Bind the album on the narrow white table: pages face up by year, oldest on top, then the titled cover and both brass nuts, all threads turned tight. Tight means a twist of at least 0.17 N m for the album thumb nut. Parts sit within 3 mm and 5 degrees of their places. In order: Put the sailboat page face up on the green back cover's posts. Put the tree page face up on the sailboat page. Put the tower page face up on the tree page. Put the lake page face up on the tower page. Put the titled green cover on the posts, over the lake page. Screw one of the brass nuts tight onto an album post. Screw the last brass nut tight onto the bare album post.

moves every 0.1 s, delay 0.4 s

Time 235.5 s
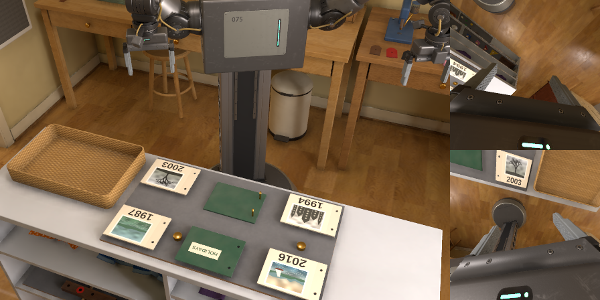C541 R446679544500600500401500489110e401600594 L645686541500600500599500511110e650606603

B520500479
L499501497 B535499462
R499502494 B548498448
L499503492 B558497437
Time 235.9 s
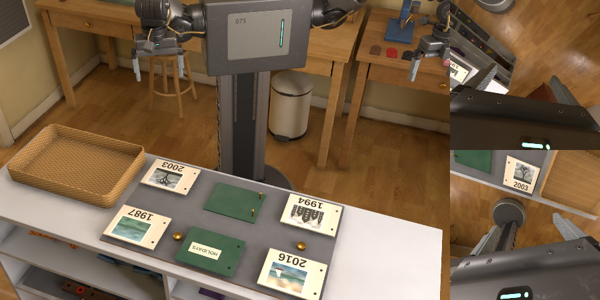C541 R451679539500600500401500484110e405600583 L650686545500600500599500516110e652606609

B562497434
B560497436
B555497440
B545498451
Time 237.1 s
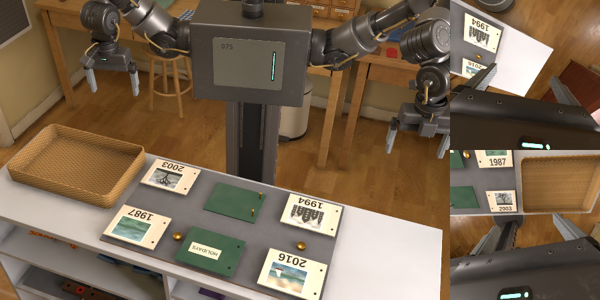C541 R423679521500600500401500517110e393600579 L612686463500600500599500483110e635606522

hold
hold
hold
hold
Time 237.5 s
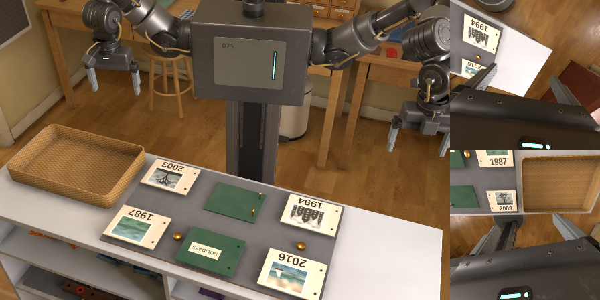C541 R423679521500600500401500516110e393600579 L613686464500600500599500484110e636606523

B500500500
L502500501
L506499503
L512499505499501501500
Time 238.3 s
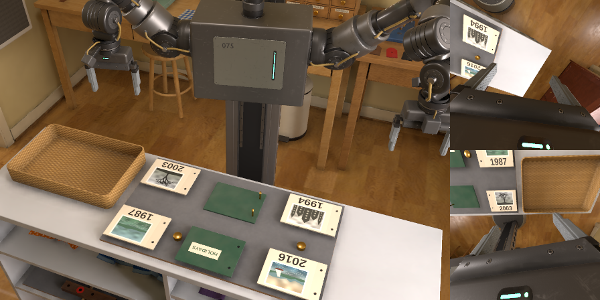C541 R423679521500600500401500516110e393600579 L615686465500600500599500484110e637606523

L527508518497504504500e526513527
L526512520497505505500e529519529
L525516521497507506500e530524529
L521521521497510507500e530529528
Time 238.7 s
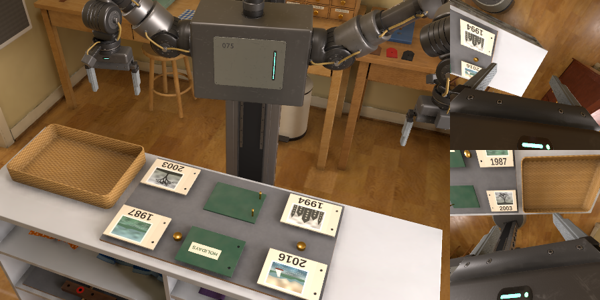C541 R423679521500600500401500516110e393600579 L624687469496600497598504480110e644609530

L516526521496512508500e530534527
L509532520496513509500
L500535518496516510500
L491537515495518510500
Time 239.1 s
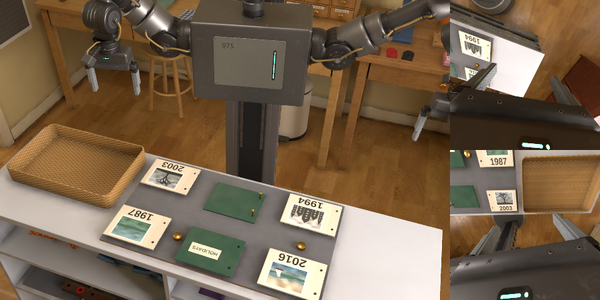C541 R423679521500600500401500516110e393600579 L634692477487599493595510471110e656616542

L482538511494521510500e521552507
L473538508493524510500e517556498
L465536505492526510500e512555491
L457533502490528509500e507553485
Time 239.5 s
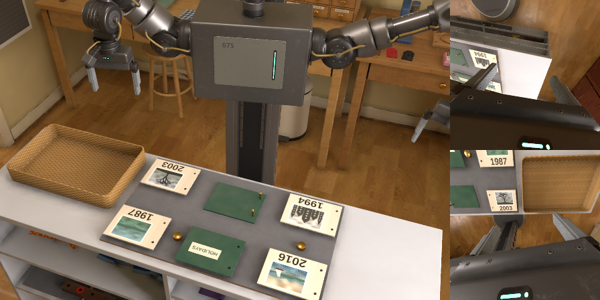C541 R423679521500600500401500516110e393600579 L637705485472596491585520451110e668632552

L451527499489530509500e501549476
L447522498488532508500
Re500500499 L445518498487532507500e493538465
L444514498486534506500e489533462
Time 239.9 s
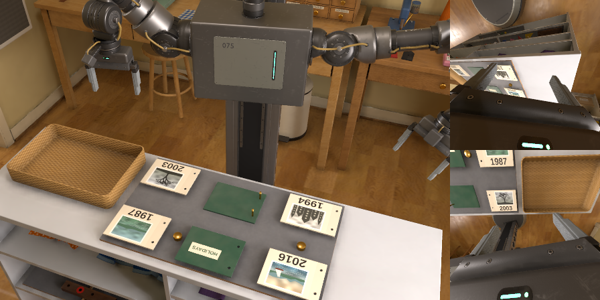C541 R423679521500600500401500516110e393600579 L625721488456589494559524423110e675654552

L446507498485534504500e485525458
L447504500485534503500e482517457
L451502502485533502500e480511457
L456499503485532501500e479504460
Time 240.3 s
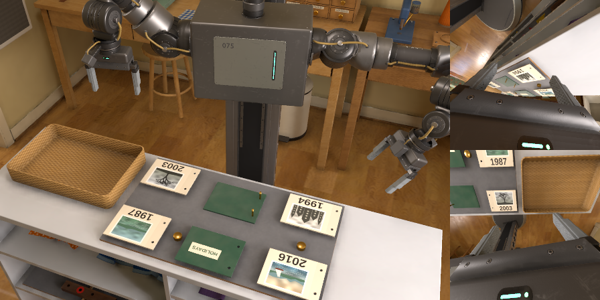C541 R423679521500600500401500516110e393600579 L603730487445583502516513402110e675673541

L462498504485530500500e478499460
L468497503486528499500e478493464
L473497504487526499500e479491467
L477497504488524498500e479490471
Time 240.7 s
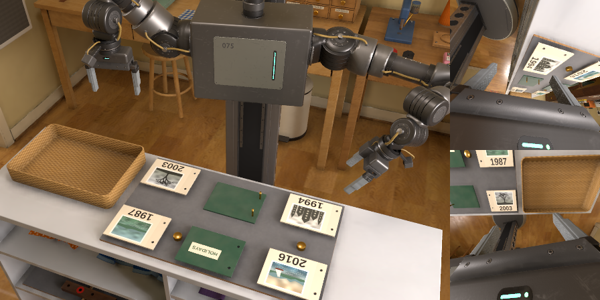C541 R423679521500600500401500516110e393600579 L582731488445583511468491406110e667681523

L482498504490521498500e482488477
L486497503491518497500e483486479
L489498502492515497500e485488482
L492498501494512498500e488491487
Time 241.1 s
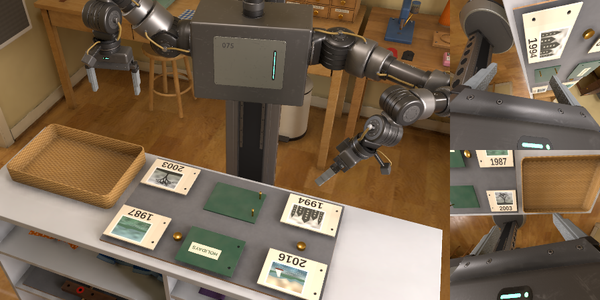C541 R423679521500600500401500516110e393600579 L569730489451586515434475429110e658679508

L495499501496509499500e493492492
L497499501497506499500
hold
hold
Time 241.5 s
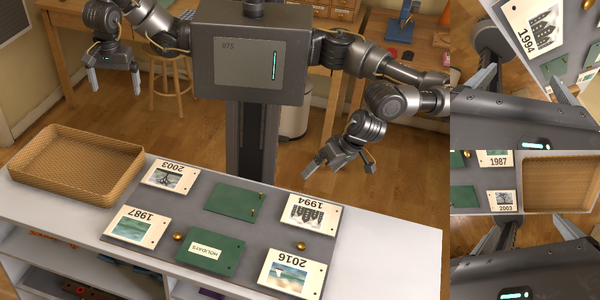C541 R423679521500600500401500516110e393600579 L564729491459590515418471451110e651674499

hold
hold
R499500500
R495500501499500499500
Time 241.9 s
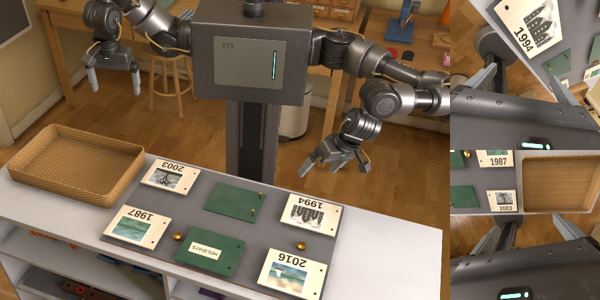C541 R423679521500600500401500516110e393600579 L563729491461591515414470458110e648672496

R490500503498499499500e494504512
R484500505496499498500e492506518
R480501506495499498500e489509523
R477503508495498497500e485514526
R474506509494497497500e483519529
R473509510493496496500e480524532
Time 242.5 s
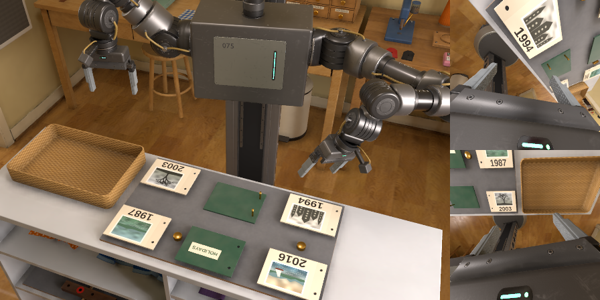C541 R421679522501600498401501516110e392601581 L563729491461591515415470458110e648672496

R473513511493494496500e478528533
R474517512492492495500e478534532
R477521511492491495500e478539530
R482526509492489495500e477544526
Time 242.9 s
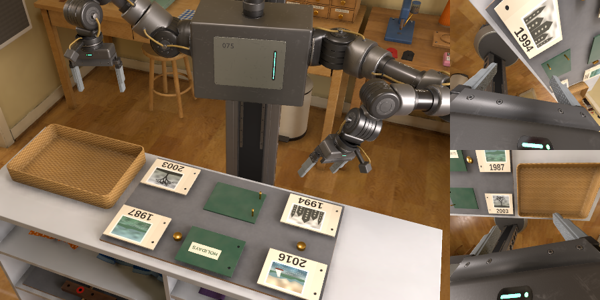C541 R411681525506599490401507512110e386607591 L563729491461591515415470458110e648672496

R488530506492486495500e478547519
R494534503491484495500e479551513
R500537498491481496500e479553506 L500500500
R507537494491479497500e481552496
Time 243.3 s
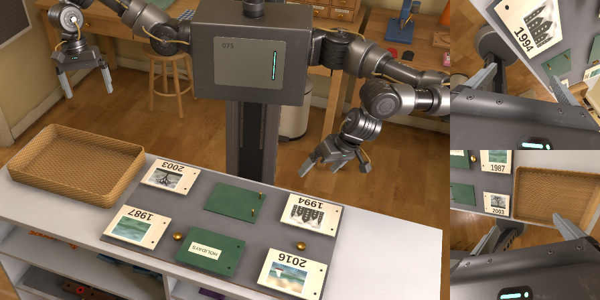C541 R401688530515597480401516499110e377621605 L563729491461591515415470458110e648672496

R514536490491477498500e484550487
R520534487490475499500e487548481
R525532485490473500500e488546475
R528528483490472501500e491539468
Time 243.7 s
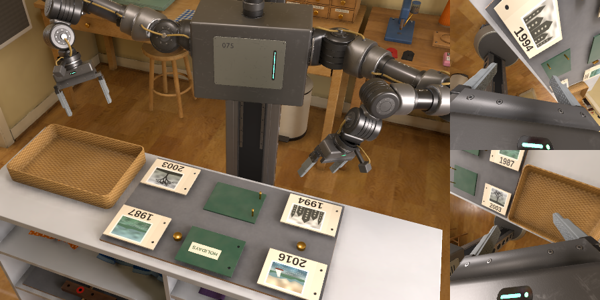C541 R399702530528592473406521473110e368642611 L562729491461591515415470458110e648672496

R530525482491471503500e493534462
R529521483491472504500e496527461
R529517484491473505500e498519461 Le501499500
R527514485491474506500e500512462
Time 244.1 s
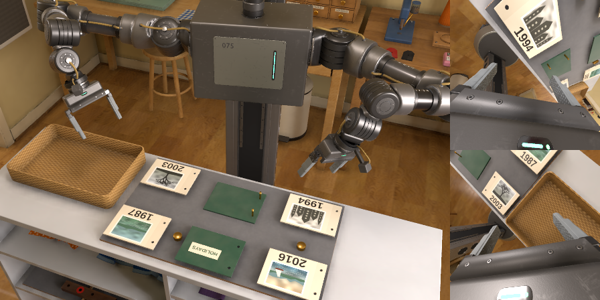C541 R408716525540588473423516438110e362662604 L563729491461591515415470458110e648672496

R523510487491475507500e501506463
R520509489493477507500e504503466
R517507491494480506500e504499471
R514505493494483506500e503497475
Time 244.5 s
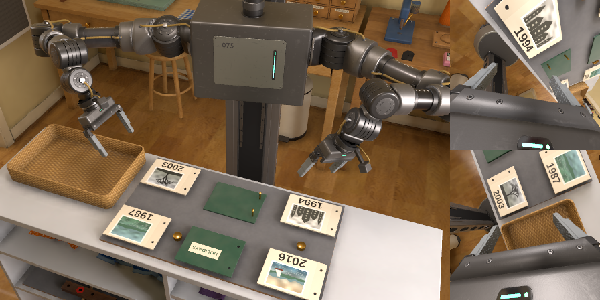C541 R420724518544587478453502412110e360674588 L562729491461591515415470458110e648672496

R510504494495486505500e503498480
R507503496496489504500e502498485
R504502497498493503500e501498488
R503500499499496502500
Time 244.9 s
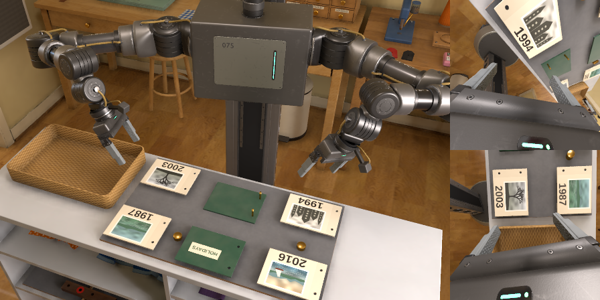C541 R427728513542589483483489402110e361675573 L563729491461591515415470458110e648672496

hold
R500500500
hold
hold
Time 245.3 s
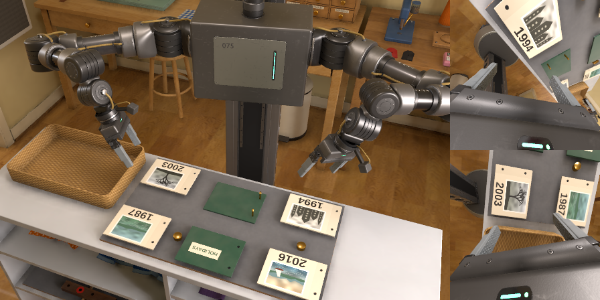C541 R430729511539591485498484401110e362674567 L563729491461591515415470458110e648672496

R509501493499497500460e503498489 L500501493499502500460e499495498
R518501485497494501460e507496475 L499502485498504501460e497493498
R530502473495490502460e513494458 L499503475497507501460e495488494
R539503466494487502460e520494447 L499504467497509501460e491489491
R544504462494485502460e525496440 L498503462496510502460e488490490
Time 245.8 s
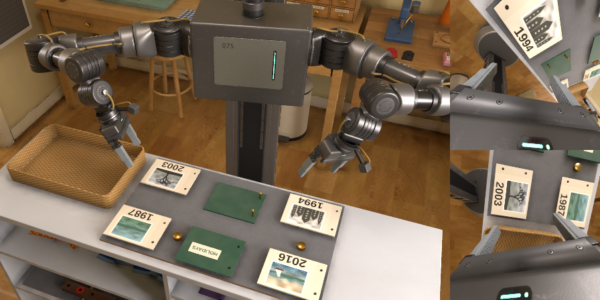C541 R430729511539591485499484401110e362674566 L563729491461591515414470458110e648672496

R545504461493484502460e531495443 L498504462495510502460e487490490
R546503461493484503462e534492446 L498504463495510502461e485491488
R546502460492484503500e537493448 L498504462495510502500
R546503460492485503500e540498452 L498504462495510502500
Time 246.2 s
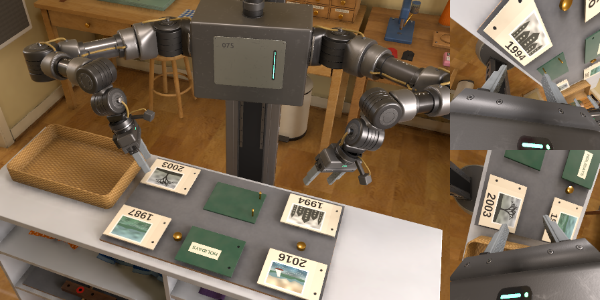C541 R444730500539591485515477404064e367672550 L562730480461591516411467469066e646668494

R546504460493485502500e541501456 L498504462495510501500
R546504461493484502500e544500460 L498504462495510501500
R545503461493484502500e545499464 L498504463495510502500
R546503461492484502500e547499467 L498504463494510502500
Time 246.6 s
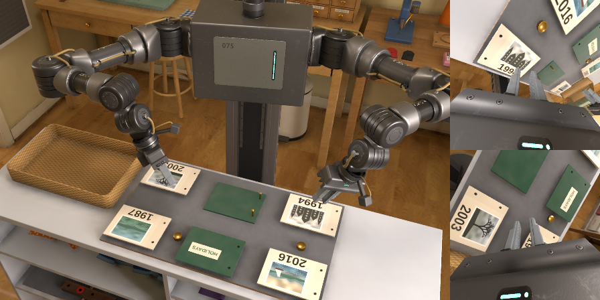C541 R462732483539591485537470412019e381669527 L561732464460590516409463484019e639665489

R546503460492485502500 L498503462494511502500
R545504461492485503500 L498505462495511501500
R545504461493485503500 L497507463495510501500
R545503460493484502500 L497508463495510502500
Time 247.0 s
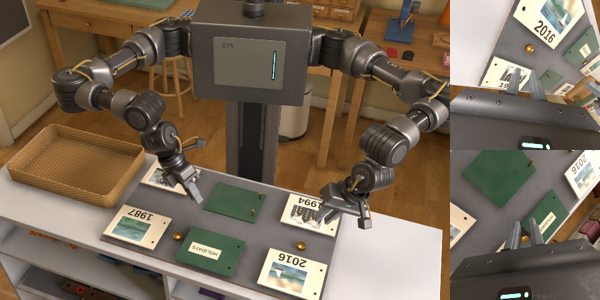C541 R481733467540591485557463426019e399669510 L560734449460590516408460500019e630663484

R546504460492484502500 L498513464495510502500
R544511462492484502500 L499519468495510501500
R541518464493486502500 L498524472495509501500
R533528471495491501500 L498527478497506501500
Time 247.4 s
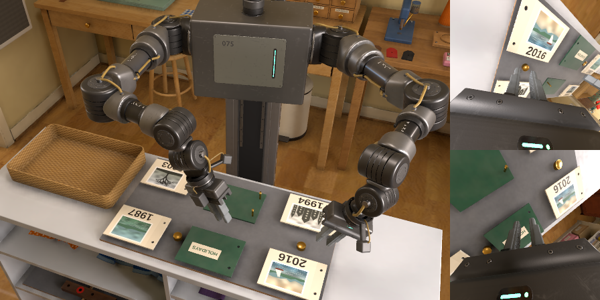C541 R500735451539591485573460444019e420668498 L559736433461591516411458517019e617661477

R524533478 L499526484
R513529487 L500520490499500500500
R507521493 L500513494
R502510498 L500506498
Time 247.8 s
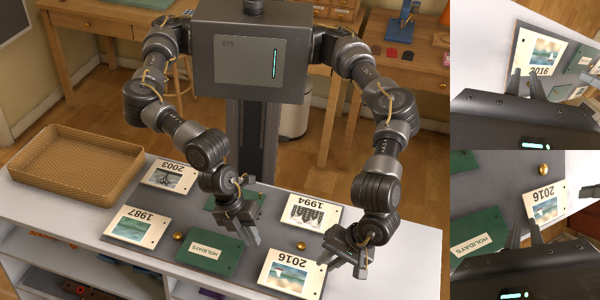C541 R517740435540591485584458466019e446668492 L558744421460590516415457531019e599664472

R500504500
R500500500500500500500
hold
R500500500
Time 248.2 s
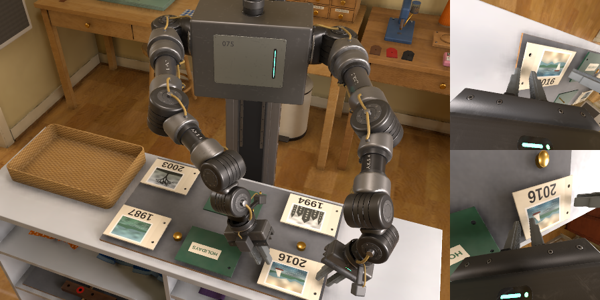C541 R523751430540590485584457467019e461674492 L558751417460590515416457533019e589671471

hold
R500503501 L500502501500501500500
R501506502 L500505501
R502508501 L500508501
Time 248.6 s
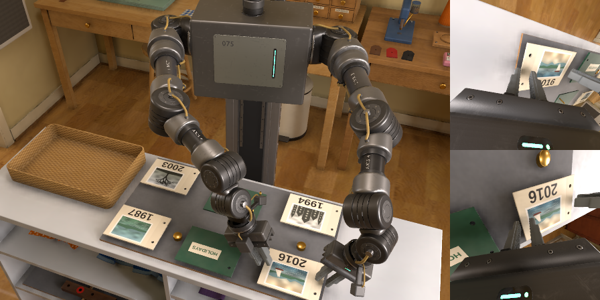C541 R523751430540590485584457467019e462675492 L558751417460590515416457532019e588672471

R501507500 L499508500
R502505499 L498505501
R503503499 L496503501
R505501498 L495501502
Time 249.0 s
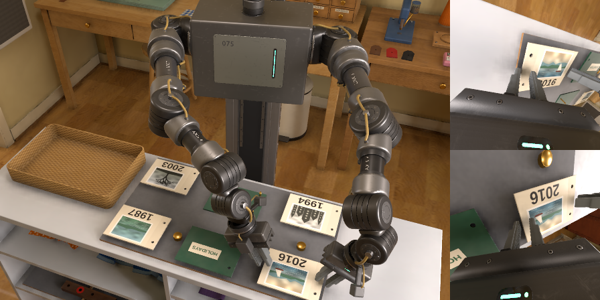C541 R523753431540590485584457467019e462676492 L558753417460590516416457533019e588672471

R505500498 L495500502
R504500498 L497500502
L496500502500500500500
hold
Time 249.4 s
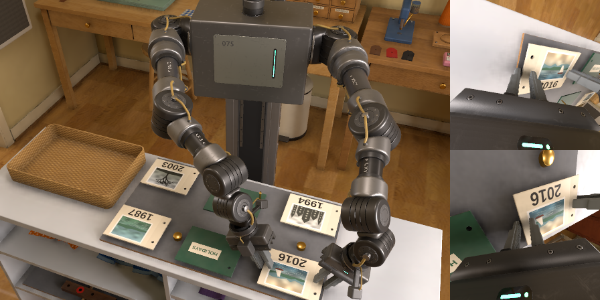C541 R524755430540590485584457467019e464677492 L557755417460590516416457533019e588674471

hold
R504499500
hold
R504498500 L497498501
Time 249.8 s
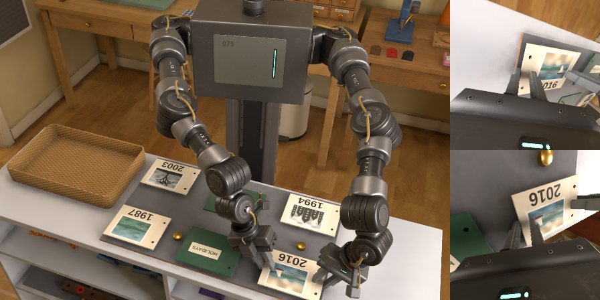C541 R524755430539591485585458467020e466677493 L556755418461591515415458533021e589673471

R503490499 L497490501
R502481501 L495481503
R498472508 L491473510
R493469518 L487471520
R486477531 L479478533
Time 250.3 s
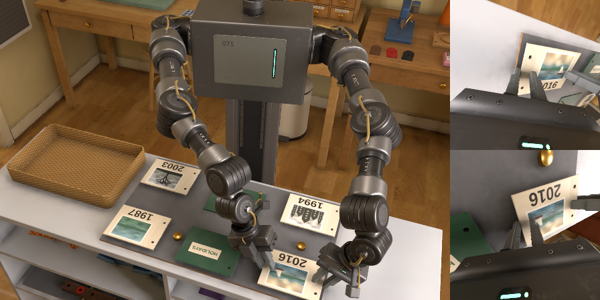C541 R525755430539591485585458467020e467677493 L556755418461591515415459533020e589673471

R480489542 L473489544
R476497548500500499500 L469496550
R475498548 L468498550
R475499549 L468499551
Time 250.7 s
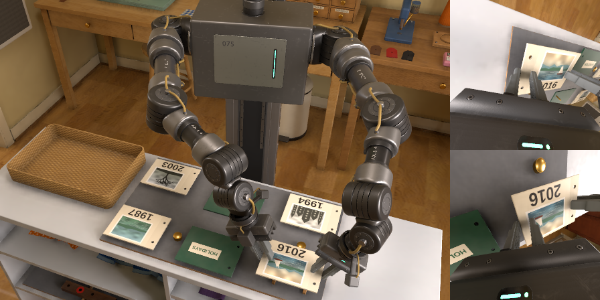C541 R523746433539591485585459467020e458671492 L554746421462591515415459533020e596666471

R475499549e455504512 L469499551
R475499550e457502514 L469499552
R475499549 L469499551
R475500549 L469500552
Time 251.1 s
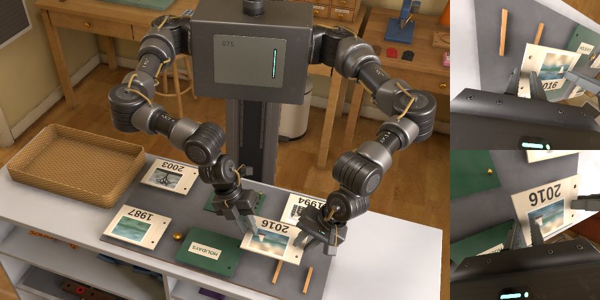C541 R513743451538591485585459466020e435672494 L544743439462591514415459533021e611667475

R476500547 L470500550
R478502544 L472503546
R482505537 L475505539e486506496
R488507527 L481507529
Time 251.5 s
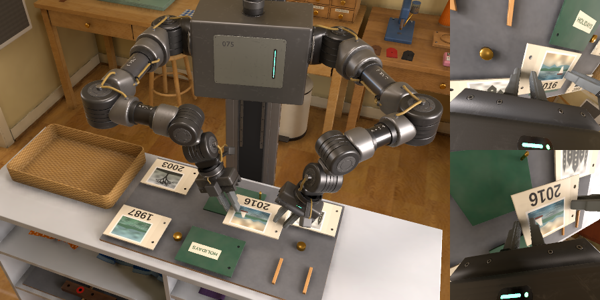C541 R502743472538591484585459467020e417674500 L533743459462591514415459533020e614671476

R493507517 L487507520
R498504509 L492505511
L495502505
hold
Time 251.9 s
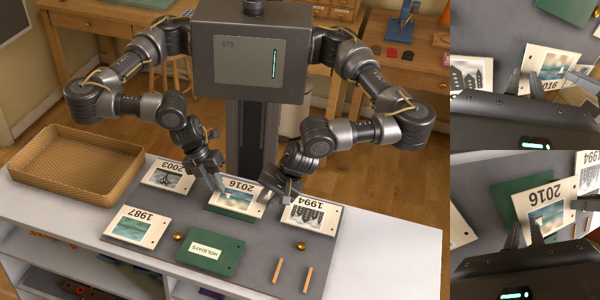C541 R492744489538591485585459467020e405675506 L523744477462591514415459533021e610674474

hold
R503500499500499498500 L497501502502500501500
R503501499501499498500 L497502503503499501500
R502503499 L496503503
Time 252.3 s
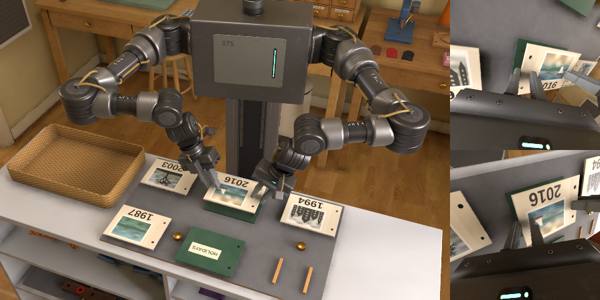C541 R489746495538591485585459467020e402677508 L521746482462591515415459533021e608676474

R503504499 L496504502
R503505499 L497505502
R503505499 L497506502
R503504499 L497505501
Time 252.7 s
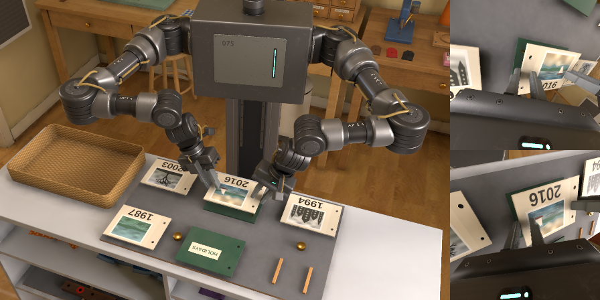C541 R489747495539591486585459467020e402677508 L521747482462591516415458532021e608676474

R503503499 L497505501
R503502499
hold
hold
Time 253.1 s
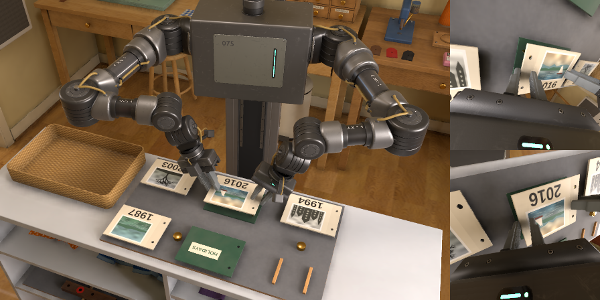C541 R489749495539591487585459467020e402679508 L521749483462591517415458532021e608678474

hold
R503504499 L497505501
R502509499 L497510501
R502511499 L497512502
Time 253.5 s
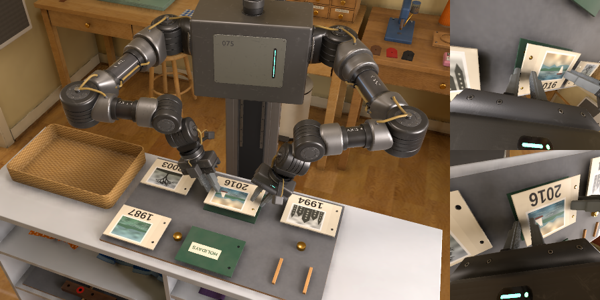C541 R489750495539591487585459467020e402680508 L521750483461591517415458531021e608679474

R502509499 L497510501
R501505500 L499506501
R499501501 L501502500
R498499501 L503500499
R496500501 L504500498
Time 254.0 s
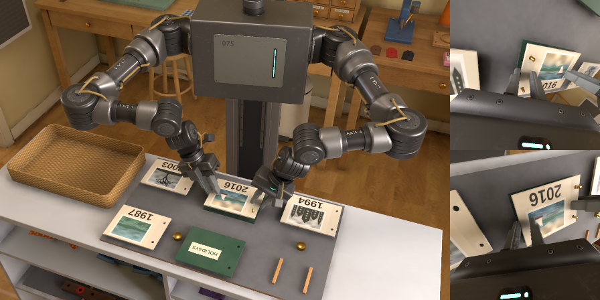C541 R489753495539591487585459467020e402683509 L520753483461591517415458532020e607681474

R497500501
hold
hold
hold
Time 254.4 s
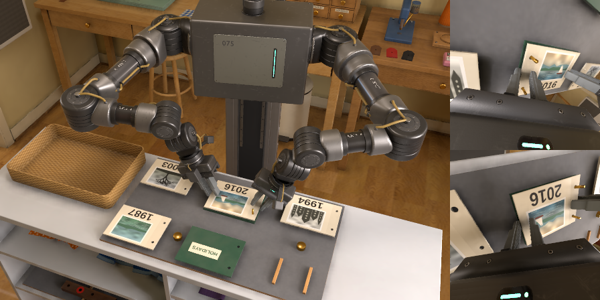C541 R489754495540591486585458467019e401684510 L521754483461590517415457532020e608682475

R500488500 L501488500
R500476500 L500476500
R500471500 L500470500
R500475501e502475497 L500475501
